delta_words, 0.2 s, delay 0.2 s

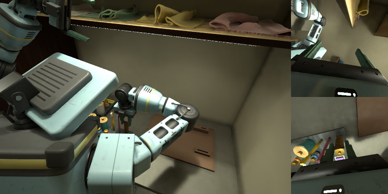R -91 612 624, 0 100 1, 93 0 -36, 34. L -189 87 557, 92 32 -21, 31 -95 -4, 110. Base. Camera 734, 2 57 82, 100 -3 0

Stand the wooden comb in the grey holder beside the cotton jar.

R left 1 up 72 away 1 tipaway 0 L right 0 B500500500
